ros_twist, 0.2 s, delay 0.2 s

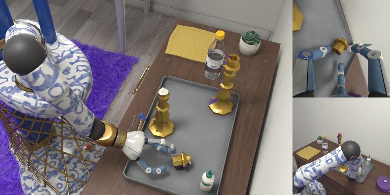R 611 85 858, 74 52 -43, 68 -56 48, 60, tips 0 -38 147, 33 19 147, -33 19 146. Base. Camera 939 -371 1835, -42 47 -77, 74 67 0

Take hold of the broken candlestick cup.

twist: {linear: {x: 0.051, y: 0.053, z: -0.037}, angular: {x: -0.09, y: 0.02, z: -0.01}}
gripper: {position: 0.059}
thumb: {thumb_x: 0.000, thumb_y: 0.000, thumb_z: 0.000}
index: {index_x: 0.000, index_y: 0.000, index_z: 0.000}
middle: {middle_x: 0.000, middle_y: 0.000, middle_z: 0.000}
cmd_vel: {linear: {x: 0.000, y: 0.000}, angular: {z: 0.00}}
